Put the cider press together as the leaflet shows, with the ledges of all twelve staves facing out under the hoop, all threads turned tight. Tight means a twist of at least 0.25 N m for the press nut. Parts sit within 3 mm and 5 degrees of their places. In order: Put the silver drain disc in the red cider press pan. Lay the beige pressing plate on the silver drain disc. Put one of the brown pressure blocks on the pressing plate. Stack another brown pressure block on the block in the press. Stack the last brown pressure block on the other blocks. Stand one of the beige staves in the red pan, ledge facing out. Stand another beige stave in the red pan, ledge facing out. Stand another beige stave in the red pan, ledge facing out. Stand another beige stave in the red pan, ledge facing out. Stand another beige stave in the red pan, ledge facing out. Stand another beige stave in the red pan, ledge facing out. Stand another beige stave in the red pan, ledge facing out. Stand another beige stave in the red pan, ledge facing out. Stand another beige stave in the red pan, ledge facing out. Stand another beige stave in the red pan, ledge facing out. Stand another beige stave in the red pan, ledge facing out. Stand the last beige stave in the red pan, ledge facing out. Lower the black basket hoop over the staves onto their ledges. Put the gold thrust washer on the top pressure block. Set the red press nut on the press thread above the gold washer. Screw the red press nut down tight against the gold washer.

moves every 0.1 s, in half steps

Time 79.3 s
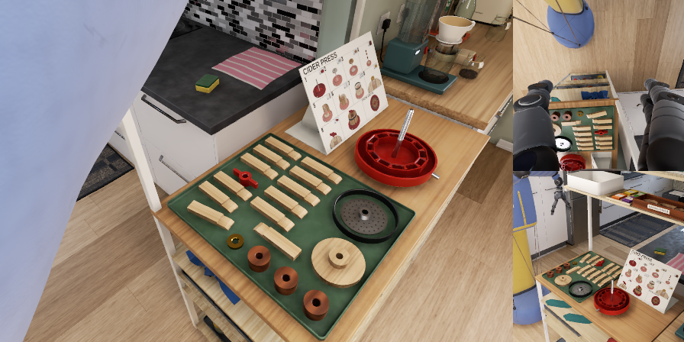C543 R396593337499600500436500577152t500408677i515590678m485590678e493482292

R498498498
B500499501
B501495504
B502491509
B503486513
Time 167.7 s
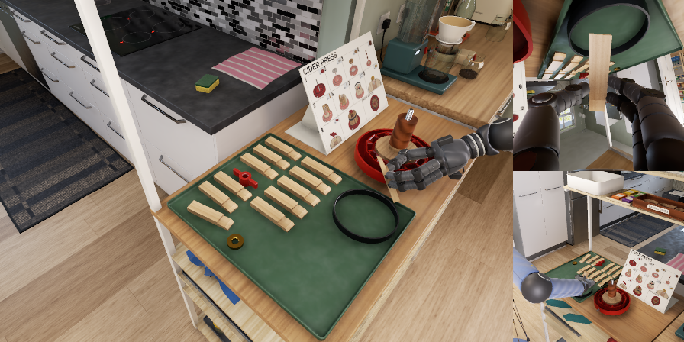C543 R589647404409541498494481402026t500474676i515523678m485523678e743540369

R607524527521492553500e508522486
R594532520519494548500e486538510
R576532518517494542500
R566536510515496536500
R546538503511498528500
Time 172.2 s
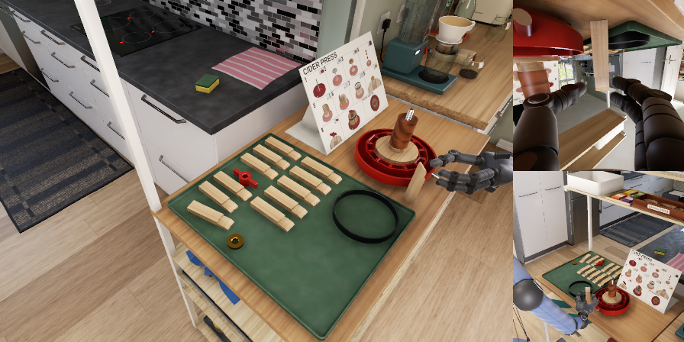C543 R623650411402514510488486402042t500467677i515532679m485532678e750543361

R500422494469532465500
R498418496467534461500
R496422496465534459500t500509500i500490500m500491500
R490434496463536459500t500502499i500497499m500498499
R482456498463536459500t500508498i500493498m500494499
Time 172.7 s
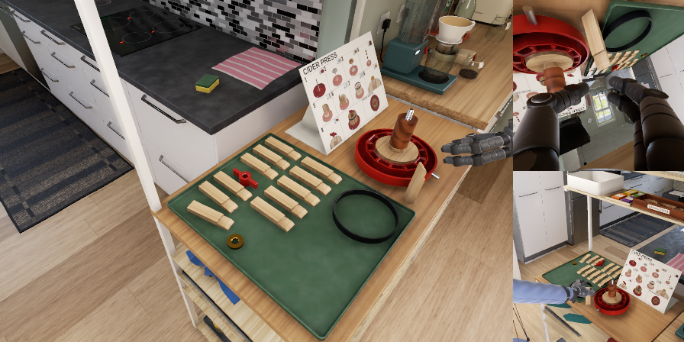C543 R622634411416548527455469416032t500472677i515527679m485527678e765523339

R474478497465536459500t500505500i500494500m500495500
R470492497465534461500t500503501i500496501m500496501
R468496497465534461500t500503501i500496501m500496501
R468498499467534461500t500501500i500498500m500499500
R466498499467534463500t500509498i500493498m500493498
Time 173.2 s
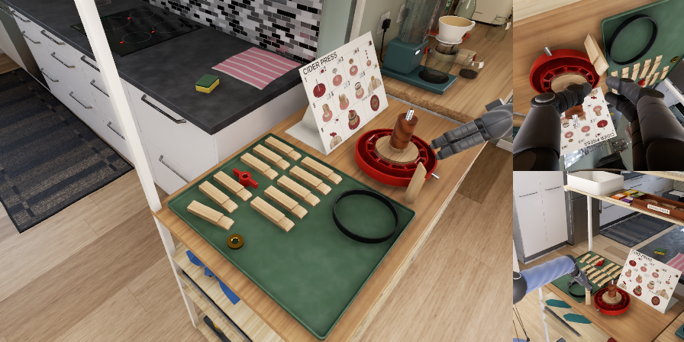C543 R617632410448580529422468447022t500477677i515521678m485522678e759527350

R466500499467532463500t500502499i500498499m500498499
R470506499469532463500t500506498i500494498m500494498
R472512499469532463500t500498501i500502501m500501501e381532625
R474518499467532463500i500502501m500501501e373522619
R474520499467532463500e363508613
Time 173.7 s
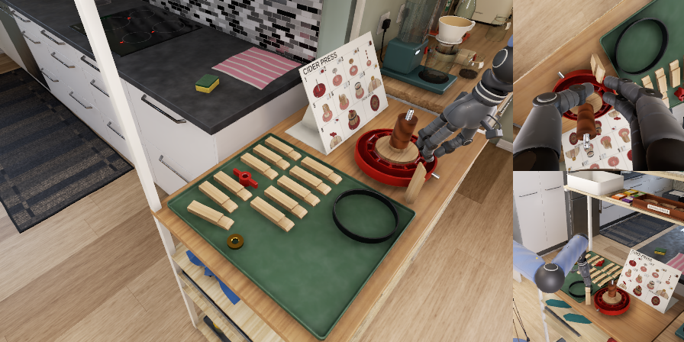C543 R611635411481597515404484479016t500481676i515518678m485519678e732536380

R478520497471528467500e380494591
R482514498479522475500e404482566
R490508496486514484500t500499500e445486537
Re472494517
hold
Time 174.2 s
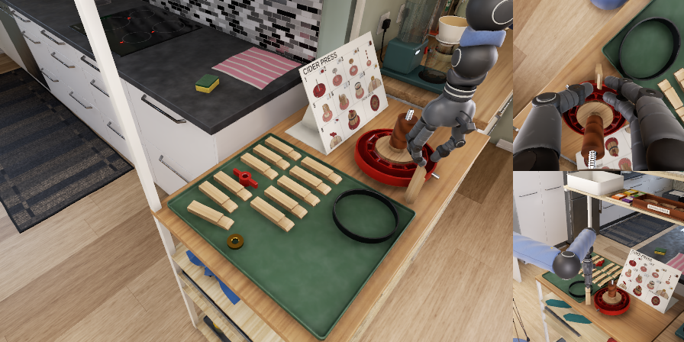C543 R609639411500600500400500497018t500479676i515519678m485519678e712533395

hold
hold
hold
R496502494e500498500
R496506492e502490500
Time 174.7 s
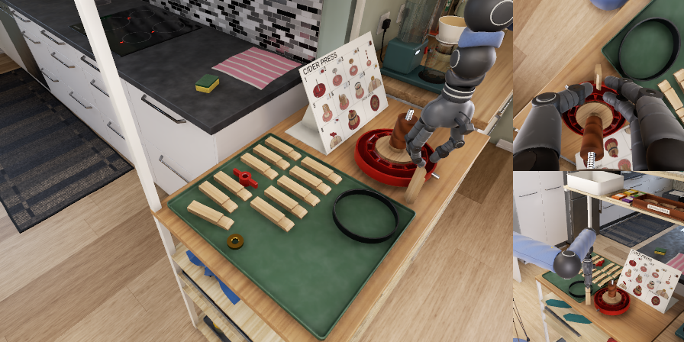C543 R608639410500600500400500497018t500479676i515519678m485519678e711533395

R498512492e502490500
R500520496e500498500
R500528496e496496502
R500532498e494488504
R498528498e498492502
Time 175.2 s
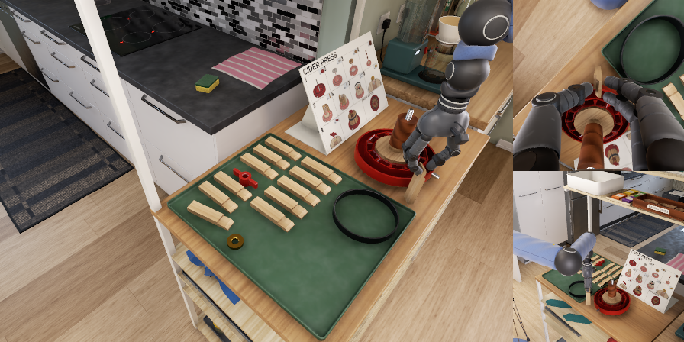C543 R608647410500600500400500497018t500479676i515519678m485519678e710530396

R498518496
R500506496
hold
hold
Rt500504500i500496500m500496500
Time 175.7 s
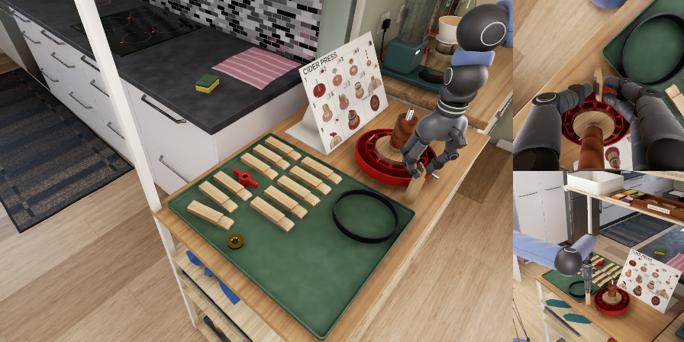C543 R608649410500600500400500497018t500479676i515519678m485519678e709530396

Ri500495500
Rt500504500i500495500m500495500
Rt500504500i500495500m500495500
Rt500504500i500495500m500495500
Rt500499500i500499500m500499500
Rt500505498i500496498m500497498
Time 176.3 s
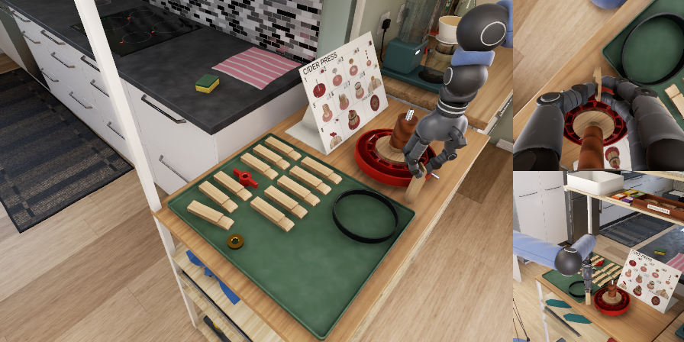C543 R608649410500600500400500497008t500483677i515513679m485514678e709530396

Rt500511495i500492496m500493496
Rt500515493i500490495m500490495
Rt500514494m500490496
Ri500490496
hold
hold
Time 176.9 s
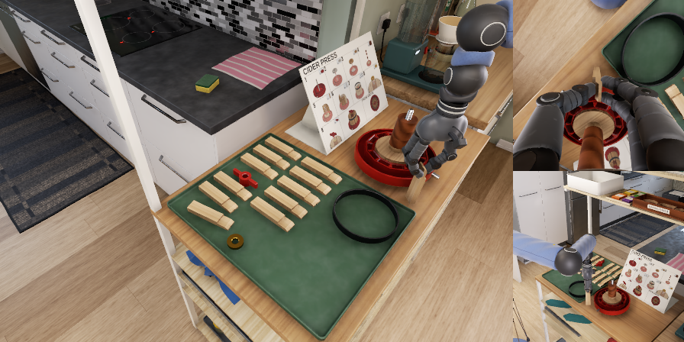C543 R608649410500600500400500497005t500485676i515512678m485513677e709530397

hold
hold
hold
R500496496
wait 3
R498476496500496500500e502482500
R494454494500490500500e502464500
R484426492500466500500e498454502
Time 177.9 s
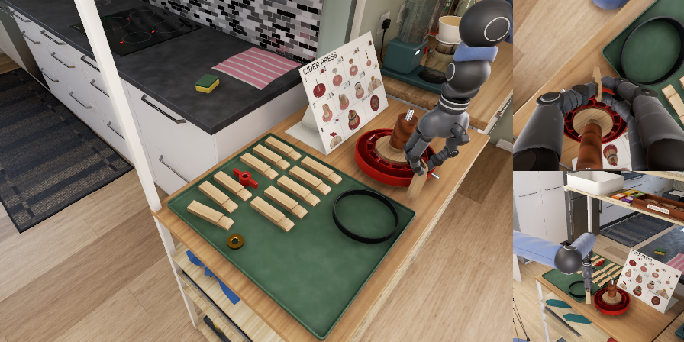C543 R608645410500600500400500493005t500485676i515512678m485513677e709527397

R472412491500442500500
R457416523500426500500
R447432559500424498500
R446448589500428498500e443468527
R449460601500434498500e439472527
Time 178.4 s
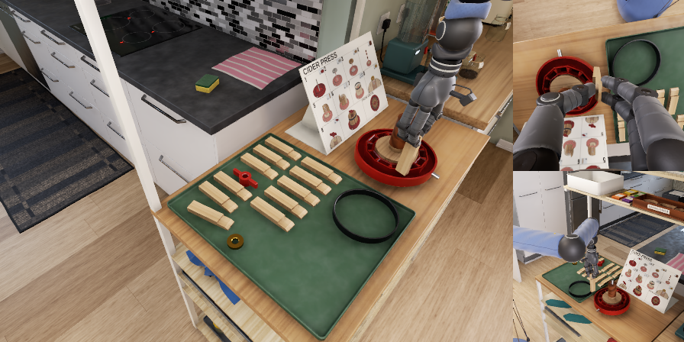C543 R597626420500600500422500438005t500485676i515512678m485513677e700517401

R459464607500438500500e441476523
R465466607500438500500
R477472609502438500500
R485480608502436500500e446460515
R507498602502432500500e456450509
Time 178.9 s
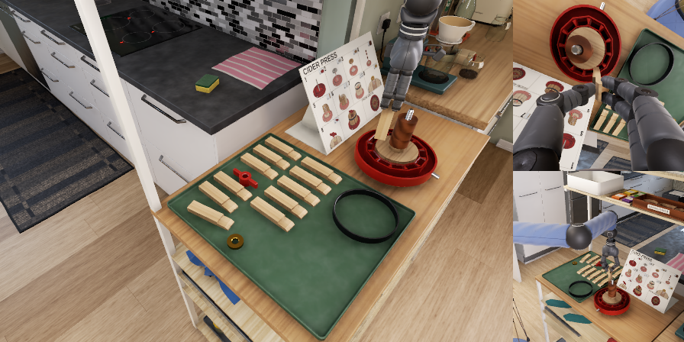C543 R590620449500600498468499405005t500485676i515512678m485513677e685510406

R530510597504428500500e470468505
R552530583504428500500e494500502
R562542570502432502500e506514500
R553546541502452502500
R530544511502476500500
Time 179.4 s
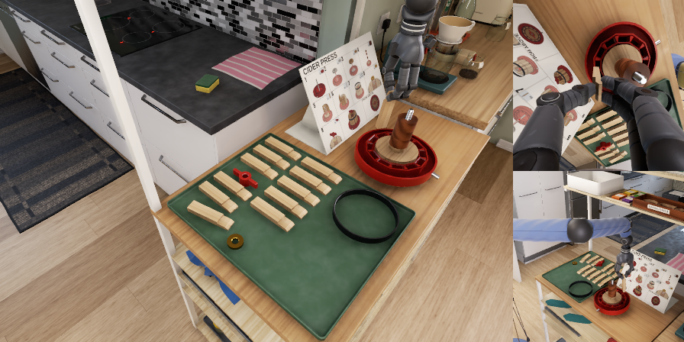C543 R601628469499600499525499403005t500485676i515512678m485513677e683507407

R510528494504492498500
R500510492
R500498494502500500500
hold
hold
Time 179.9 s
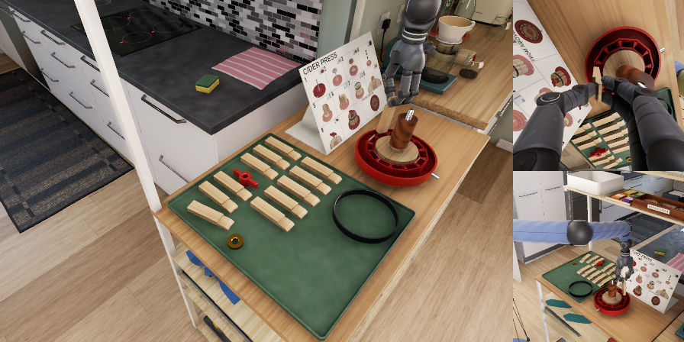C543 R602632469500600500529500404005t500485676i515512678m485513677e684508406

R500500498
R502502496498500500500
R502504496496502498500
R502504496
R500504496498502498500
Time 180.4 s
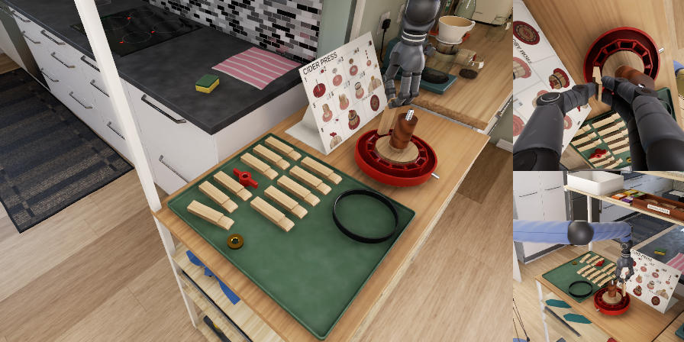C543 R603633469501600498528498404005t500485676i515512678m485513677e683509407

R500504496
R500506496498500500500
R500506496
R500506498
R500506498
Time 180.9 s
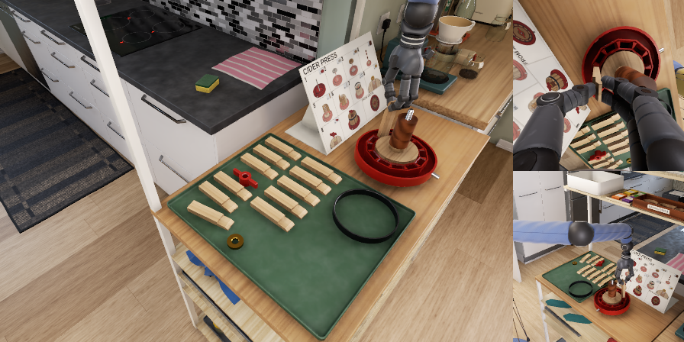C543 R603636469501600497528497404005t500485676i515512678m485513677e682510407

R500508496
R498508496
R498508496
R498506496
R500506496
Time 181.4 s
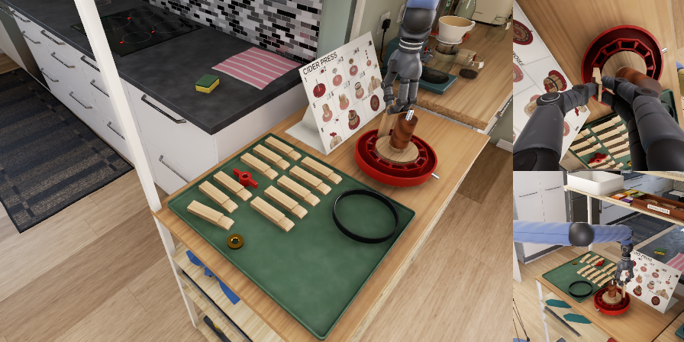C543 R603639469501600497528497404005t500485676i515512678m485513677e681512408

R500506498
R500506498
R498506496
R498508496
R498508496
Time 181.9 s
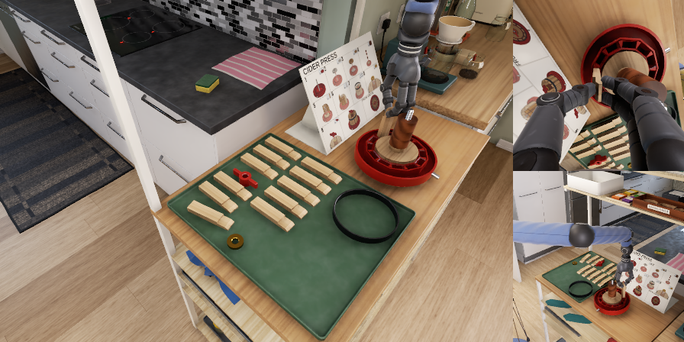C543 R603642469501600497528497404005t500486676i515512678m485513677e681513408

R500504496
R500496496
hold
hold
hold
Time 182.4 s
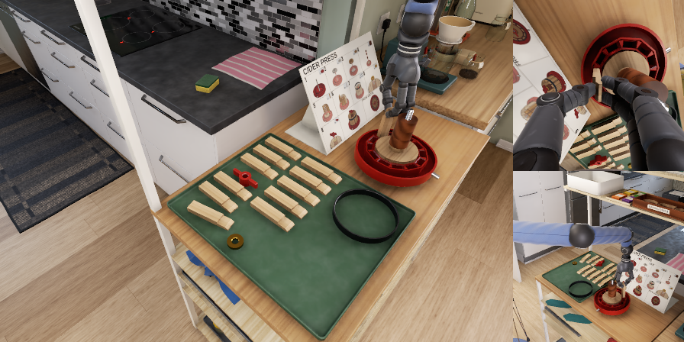C543 R603642469501600497528497404005t500486676i515513678m485513677e681513408

hold
hold
Rt500506498i500494498m500495498
Rt500501500i500499500m500499500
Rt500499500i500502500m500502500
Rt500498500i500502500m500502500
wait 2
R500484496
R500462496
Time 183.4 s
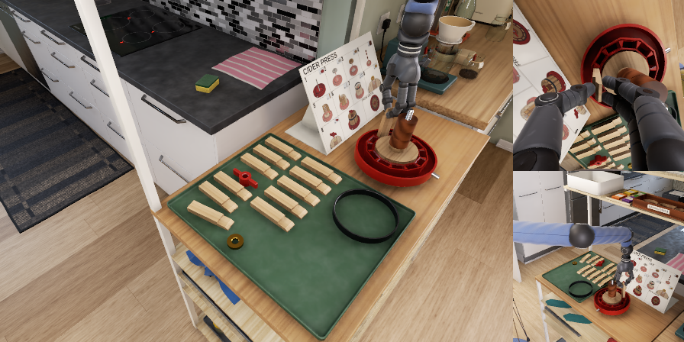C543 R603641469501600497528497404010t500483676i515515678m485515678e681513408

R484444490500494500500t500492500i500509500m500508500
R459440477500482500500t500486500i500515500m500514500
R427460460500466500500i500514500m500513500
R399492447500454500500e434490516
R387514439500446502500t500497500e424496518
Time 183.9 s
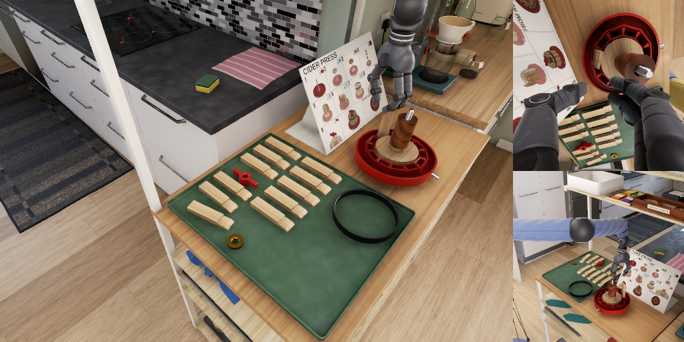C543 R593631464501600498543497410036t500470676i515528678m485528678e674508409

R384522435500444502500m500502500e416500518
R388522433500444502500e416504516
R386522433500444502500e412506514
R388522433500444502500e408510512
R388522433500444502500e406506508
